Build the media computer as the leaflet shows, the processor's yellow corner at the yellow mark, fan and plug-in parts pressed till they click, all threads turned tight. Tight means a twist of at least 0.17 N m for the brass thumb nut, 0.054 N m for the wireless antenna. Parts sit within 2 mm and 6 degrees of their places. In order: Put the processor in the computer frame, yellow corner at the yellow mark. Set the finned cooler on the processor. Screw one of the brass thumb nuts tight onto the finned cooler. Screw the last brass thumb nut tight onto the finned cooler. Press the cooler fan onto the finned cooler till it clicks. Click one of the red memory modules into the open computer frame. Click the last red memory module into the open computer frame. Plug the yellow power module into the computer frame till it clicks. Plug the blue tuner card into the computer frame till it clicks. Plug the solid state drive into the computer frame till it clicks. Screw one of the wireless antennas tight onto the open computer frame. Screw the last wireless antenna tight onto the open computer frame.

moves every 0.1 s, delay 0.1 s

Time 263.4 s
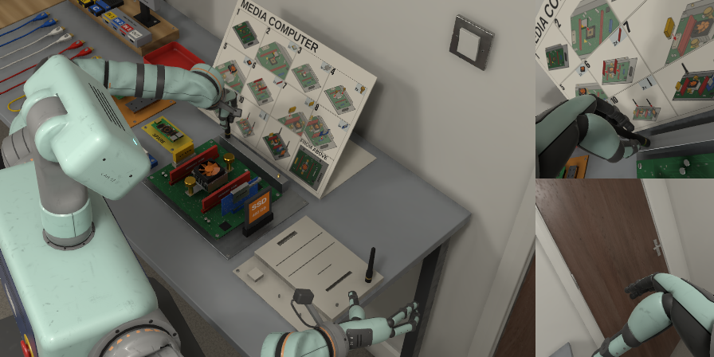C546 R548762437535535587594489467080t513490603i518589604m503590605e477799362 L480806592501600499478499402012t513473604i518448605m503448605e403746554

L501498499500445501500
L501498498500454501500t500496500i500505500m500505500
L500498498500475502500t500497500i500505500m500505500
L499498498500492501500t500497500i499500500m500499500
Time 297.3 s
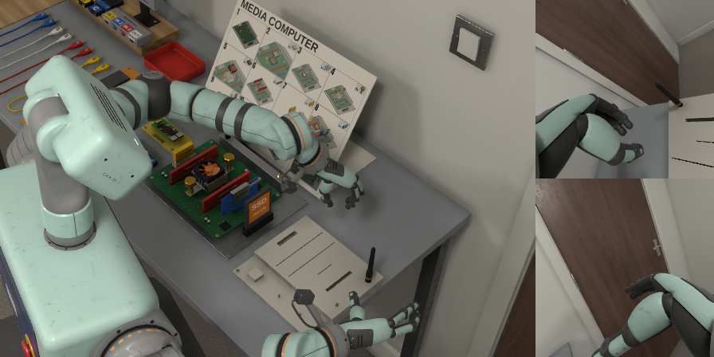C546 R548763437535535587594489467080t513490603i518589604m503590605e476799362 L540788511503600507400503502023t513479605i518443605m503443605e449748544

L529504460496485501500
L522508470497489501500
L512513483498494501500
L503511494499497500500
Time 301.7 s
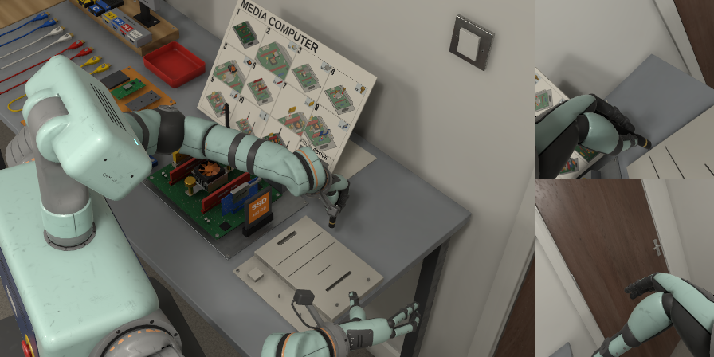C546 R548763437535534587594489467080t513490603i518589604m503590605e476799362 L535799522501600499440500420001t513466604i518450605m503454605e452760536

L469496545500467501500e487502507
L469496545500467501500
L469496544501468501500
L470499543501469501500
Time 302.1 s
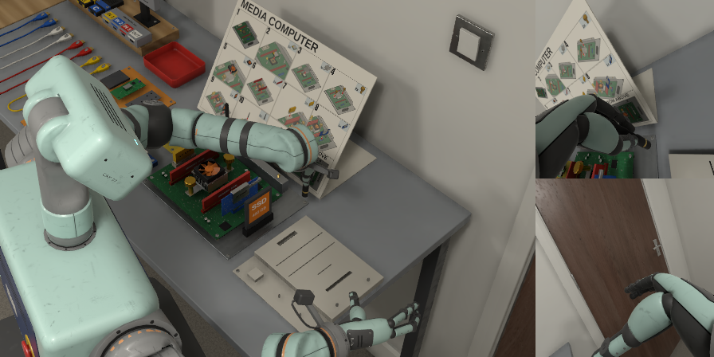C546 R548763437535534587594489467080t513490603i518589604m503590605e476799362 L522798542501600499485499401001t513466604i518450605m503454605e446760540

L472503539501471500500
L479507529501479500500
L487510517500487501500
L494506507500494501500t500493497m500502499
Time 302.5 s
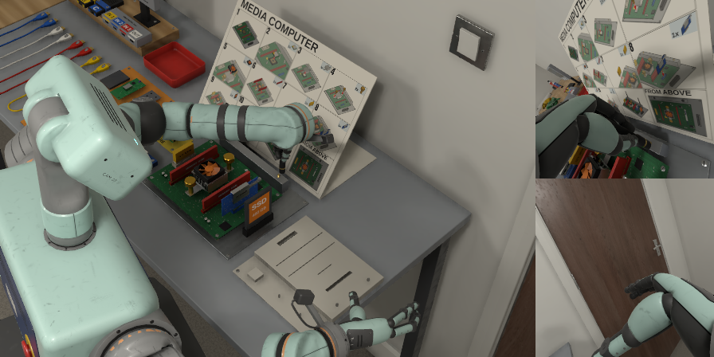C546 R548763437535534587594489467080t513490603i518589604m503590605e476799362 L511800559501600500525500403001t513466604i518450605m503454605e442760541

Lt500495498i500505498
hold
L499498499
L499498499501500500500t500494498
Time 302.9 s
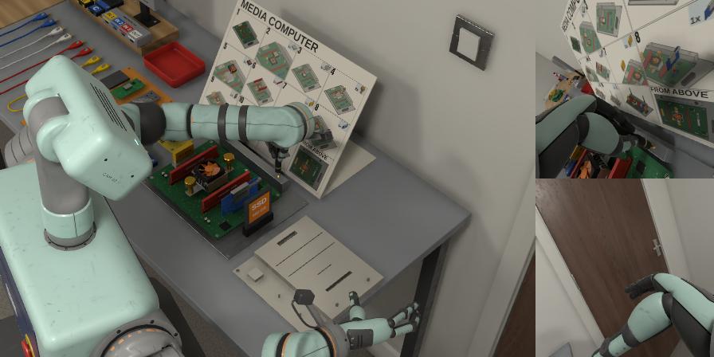C546 R548763437535534587594489467080t513490603i518589604m503590605e476799362 L509802561500600500530500405002t513467604i518450605m503454605e442761541

L500499498503500500500
L500500496505500499500
L500499495506500499500
L500499496505500500500
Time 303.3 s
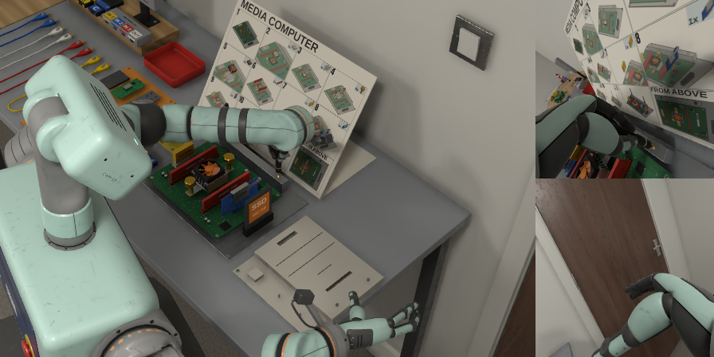C546 R548763437535534587594489467080t513490603i518589604m503590605e476799362 L510802560500600503530503405002t513467604i518450605m503454605e442761541

L500499497503500500500
hold
hold
hold
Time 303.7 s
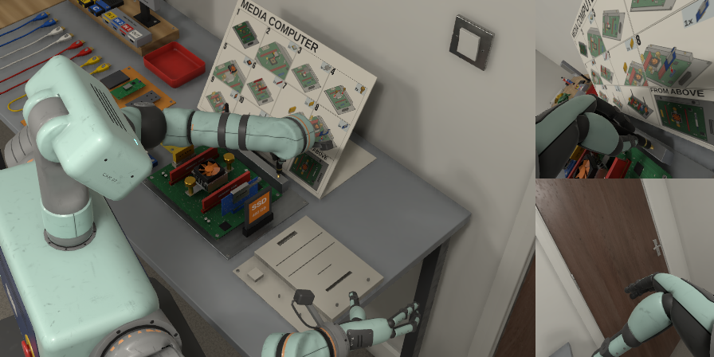C546 R548763437535534587594489467080t513490603i518589604m503590605e476799362 L510802559501600509530508405002t513467604i518450605m503454605e442762540

L499500500499500500500
L499502501498500501500
L499503500
L500504499
L499504499
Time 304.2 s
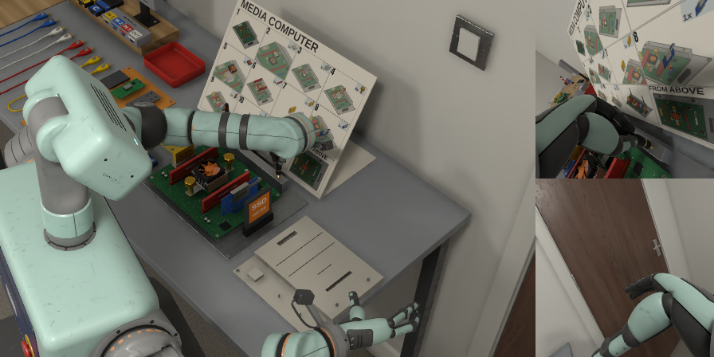C546 R548763437535534587594489467080t513490603i518589604m503590605e476799362 L510803560500600507530507405002t513467604i518450605m503454605e442762540

L499503500
L499502499
hold
Lt500493498i499505498
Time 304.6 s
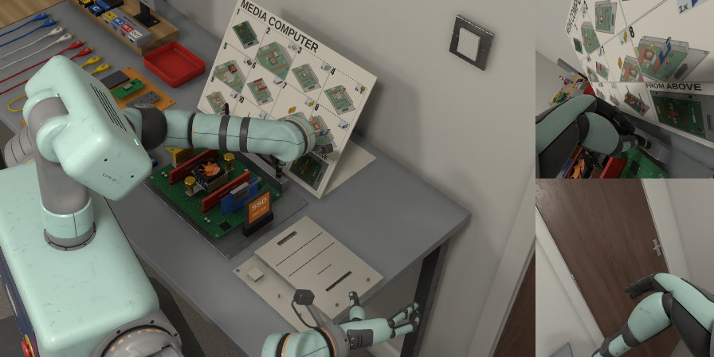C546 R548763437535534587594489467080t513490603i518589604m503590605e476799362 L510806560500600507530507405002t512467604i518451605m503454605e442763540

Lt500492498i499506498
L499499500499504500500t501490496i499507497
L498498500496522500500i499508497
L497498501494542501500t501490496m501503499
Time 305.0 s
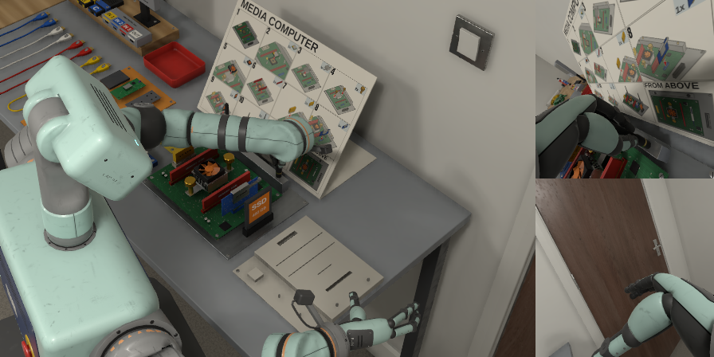C546 R549763437535534587594489467080t513490603i518589604m503590605e476799362 L510806560500600505523505403001t513466604i518450605m503454605e442763540

L497498501495552501500e459479524
L498498501498554500500
L498498500500554500500
L498498500500553500500
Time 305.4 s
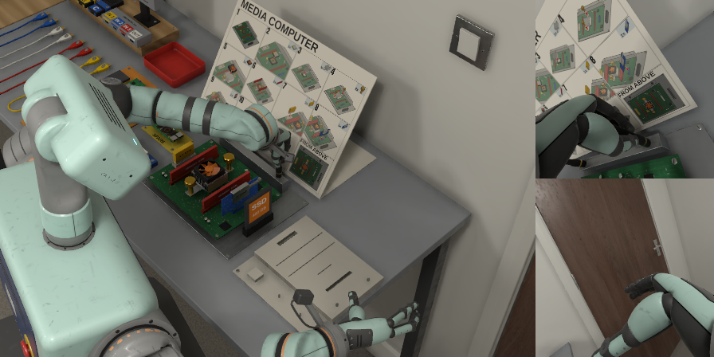C546 R548762437535534587594489467080t513490603i518589604m503590605e476799362 L509806560500600500450500414001t514466604i517450605m504455605e425755550

L499498500500553500500
L498499500499554500500
L498499500499552500500
L499498501500549499500t498490496
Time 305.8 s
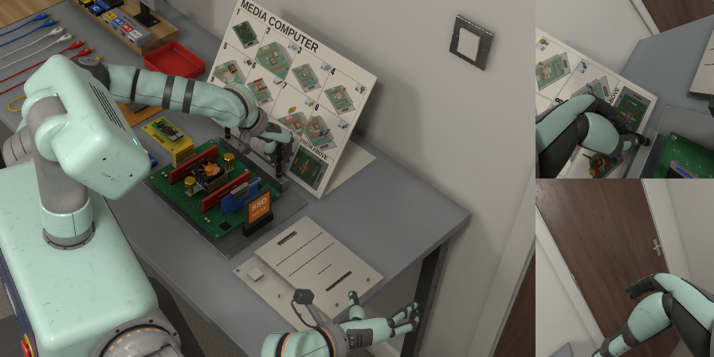C546 R548762437535534587594489467080t513490603i518589604m503590605e476799362 L509806560499600500403499477001t514466604i517450605m504455605e415746554

L500498501500549499500
L500498500500552500500
L500498500499554500500
L501498500499554500500
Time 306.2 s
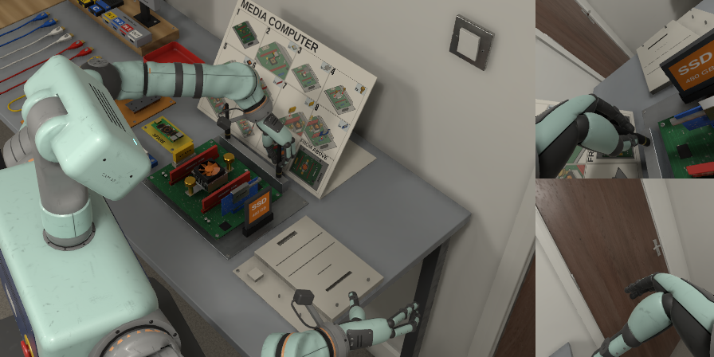C546 R548763437535534587594489467080t513490603i518589604m503590605e476799362 L509806561499600501414499551001t513466604i517450605m504455605e420747554

L501498499500553500500
L500498499500551500500t499492497i500508497m500502499
L500498498500534500500t499497499i500503499m500501500
L499497498501511501500t500501500i500499500m500499500
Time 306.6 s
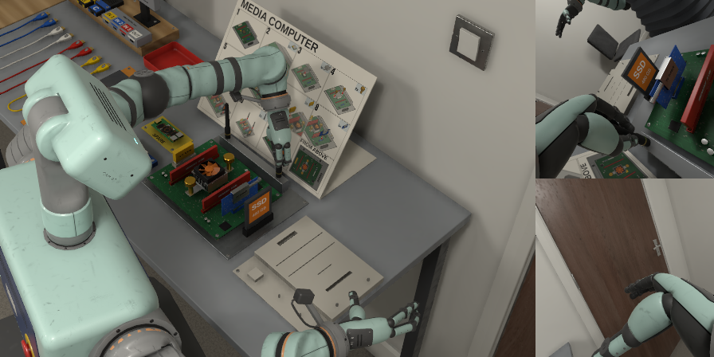C546 R548763437535535587594489467080t513490603i518589604m503590605e476799362 L509806561501600499472501596001t513466604i518450605m504455605e444748547

L498498498501484501500
L498498498501461500500t500501500i500498500m500497500
L497498499500450500500t500501499i500497500m500497500e443502518
L498498499500447500500t500502499i500497500m500496500
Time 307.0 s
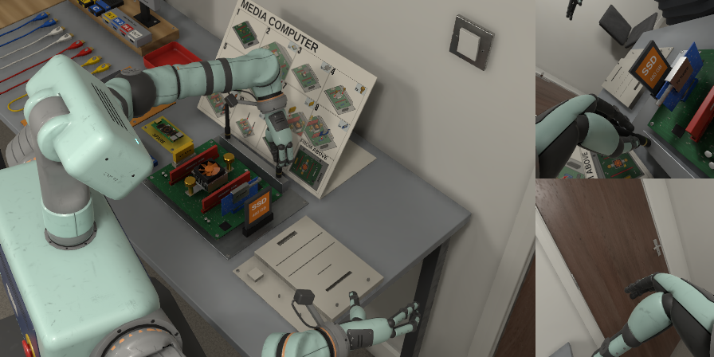C546 R548763437535534587594489467080t513490603i518589604m503590605e476799362 L509805561500600501442499582006t513469604i518448605m504453605e437749549

L499499498500447500500t500502500
L500499497500447499500
L500498497500449499500t500502500m500499500
L500497496500452498500t500502500i500501500m500498500e487495502
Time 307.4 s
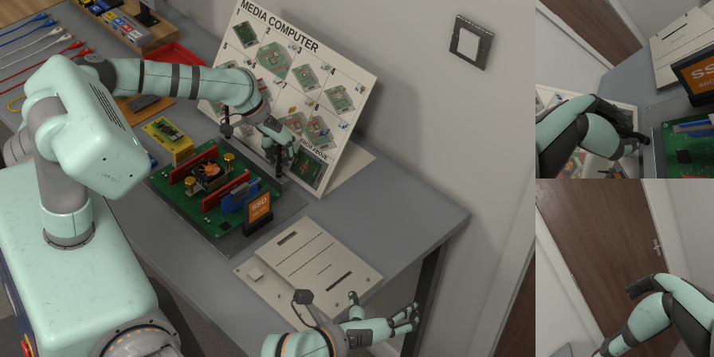C546 R548763437535534587594489467080t513490603i518589604m503590605e476799362 L508806561498600501401498516010t513471604i518446605m504450605e418744554

L500498496500452498500t500503500i500502500e495512497
L501498498500449499500e505520494
L502497499500447499500
L501497500501446499500
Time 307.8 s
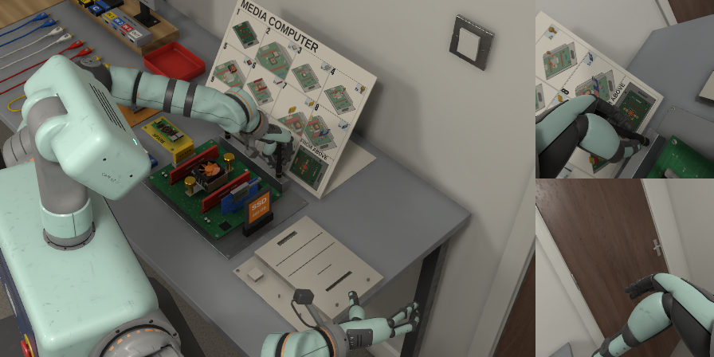C546 R548762437535534587594489467080t513490603i518589604m503590605e477799362 L509806560499600499417499444013t513473604i518447605m504448605e416747554

L501498500501446500500
L501498499501447500500i500499501
L501498499501447501500t500496501i500503501m500504501
L500499499501448501500i500504500e545514479
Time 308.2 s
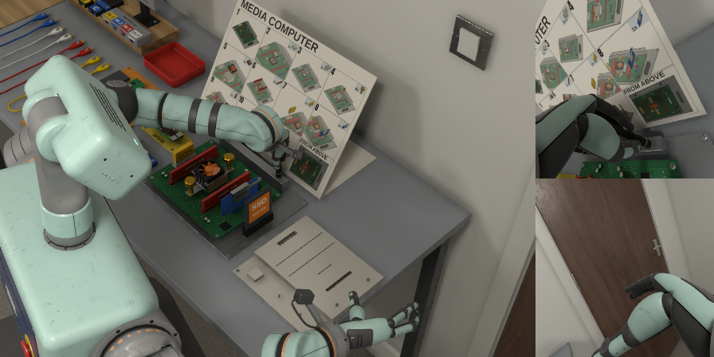C546 R548763437535535587594489467080t513490603i518589604m503590605e476799362 L509805560501600499483500401014t513474604i518447605m504448605e428756549

L500499498501462501500t500496500i500506500m500505500
L500498498500482501500t500494500i500506500m500506500
Lt500494500i500501500m500506500
L499499499500499501500t500499499i500503499m500501499
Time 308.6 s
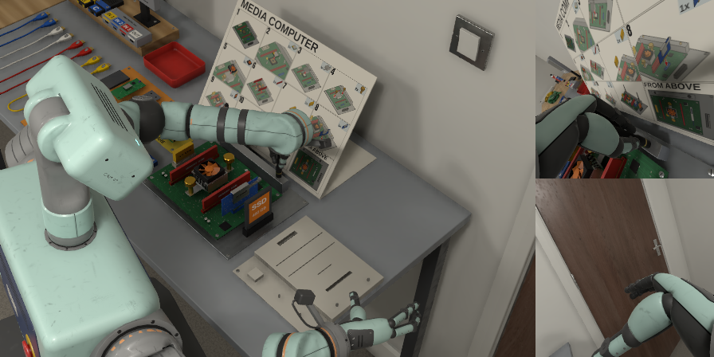C546 R549763437535534587594489467080t513490603i518589604m503590605e476799362 L510805560501600500528500404004t513469605i518452606m503453606e441760542

L499499499500499501500t500495498i499506498m500502498
L499499499500499500500t500490496i499509497m500503498
L499499499500513500500t501487495i499510496m500504498
L498498499500535500500t500492497i500507497m500503498
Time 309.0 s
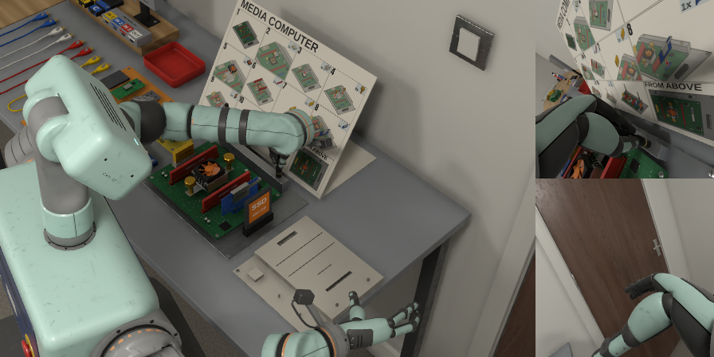C546 R549763437535534587594489467080t513490603i518589604m503590605e476799362 L510806560500600500527500404002t513468604i518452606m503454605e442760542

L497498499500549500500t500492497i500507497
L497498499500553500500t500491496i499508497
L498498499500554500500t500489496i499509497e461478517
L498498499500554500500m501503499
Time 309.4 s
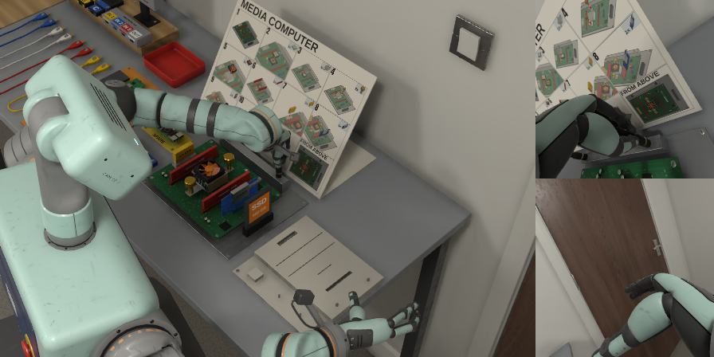C546 R548763437535534587594489467080t513490603i518589604m503590605e476799362 L509806560500600500457500410001t514467604i518452605m503454605e427756549

L497498500500553500500
L497498500499553500500
L498499500499553500500i499510496
L499498501499550499500
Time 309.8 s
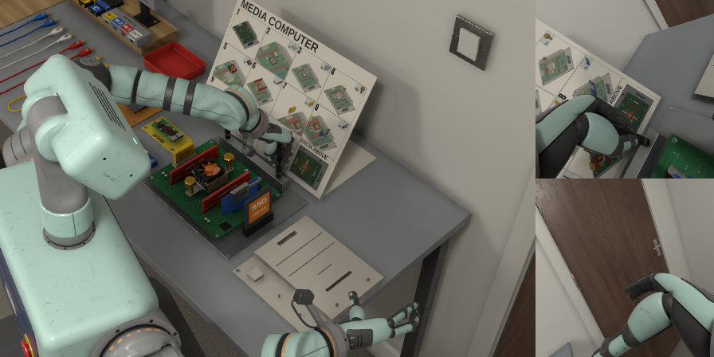C546 R548763437535534587594489467080t513490603i518589604m503590605e476799362 L509806560498600500405499469001t514466604i519452606m503454605e415746554

L499498501500549499500
L499498501500550500500
L500498501500552500500
L500498500499554499500
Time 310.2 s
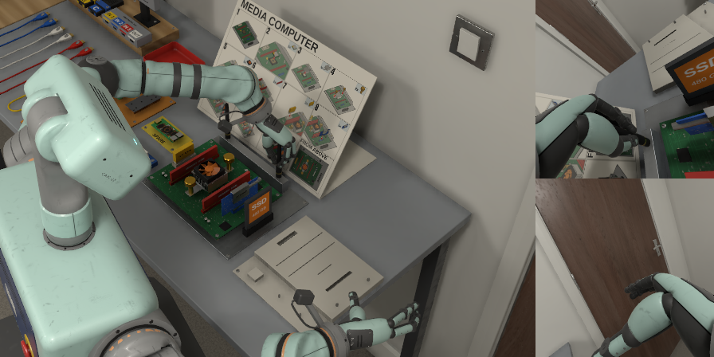C546 R548763437535534587594489467080t513490603i518589604m503590605e476799362 L509806561499600501410499543001t514466604i519453606m504454605e419745554

L500498500499554499500
L500498500500554500500
L500497499501543500500
L500497498500522501500
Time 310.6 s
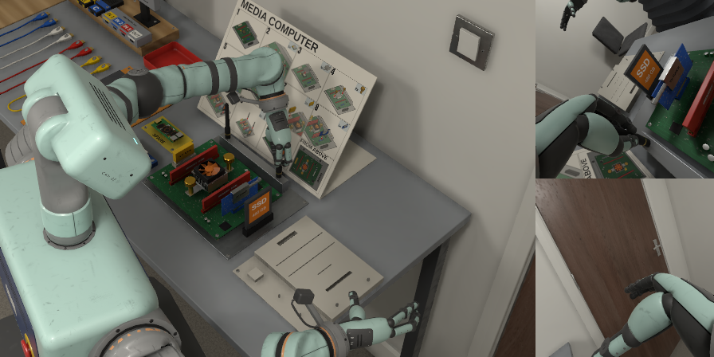C546 R548763437535535587594489467080t513490603i518589604m503590605e476799362 L509806561501600500467500594001t514466604i519453605m504454605e441748548

L499497499500507501500
hold
hold
L499498499501499500500t500495498i499505498m500503499
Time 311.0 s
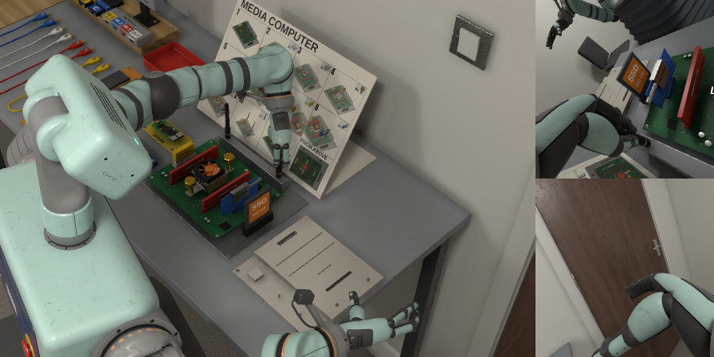C546 R548763437535534587594489467080t513490603i518589604m503590605e476799362 L509806561500600500479500598001t513467604i519453605m504454605e449747544

L499498499501494500500t500499500i500501500m500501500
L499498499500476500500t500501500i500499500m500499500
L498498499500458500500t500501500i500498500m500498500
L498498499500450499500t500502500i500498500m500497500e442501518
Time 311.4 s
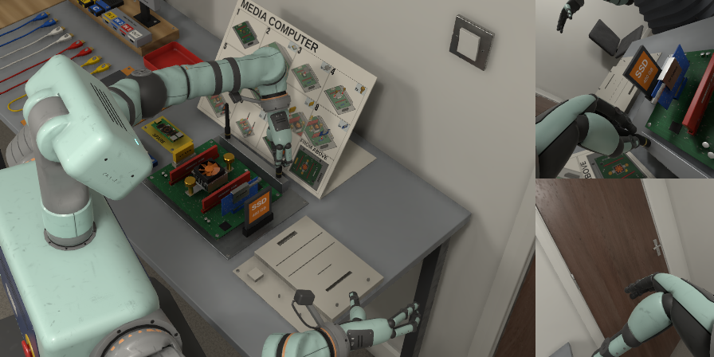C546 R549763437535534587594489467080t513490603i518589604m503590605e476799362 L509806561499600501455499589004t513469604i519452606m503453606e442748547

L498498499500447499500t500502500i500497500m500497500
L499499498500447499500t500503500i500496500m500496500
L500498498500447499500i500497499m500497499
L500498497500450499500
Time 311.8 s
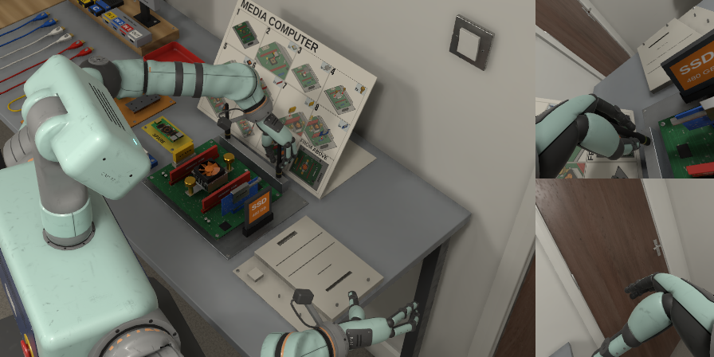C546 R548762437535534587594489467080t513490603i518589604m503590605e476799362 L508806561498600501405498531010t513471604i520447606m503448606e420746554

L500498496499453498500e488500500
L500499496499451499500t500501500i499500500e496516496
L500498499500448499500t500502500e507521494
L502497500501447499500
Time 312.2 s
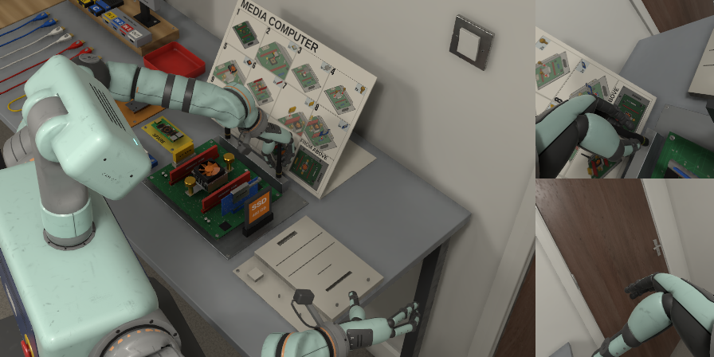C546 R548763437535535587594489467080t513490603i518589604m503590605e476799362 L509806560499600499409499458012t513472604i519447605m503447605e415745555

L502497500501447500500i499501500
L501498499501447500500
L500498499501447500500t500499500m500501500
L500498499501447501500t500496500i500504500m500504500
